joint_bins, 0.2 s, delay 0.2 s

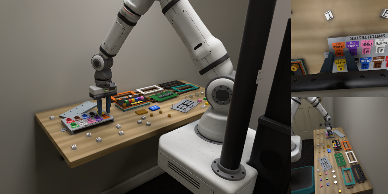R joints -24 34 113 0 34 26, 508 202 46, 0 0 -100, 2 100 0, 28. Torso joints 433. Camera -328 664 498, 71 -59 -37, -63 -78 3

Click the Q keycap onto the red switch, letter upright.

109 125 128 128 130 154 65 128
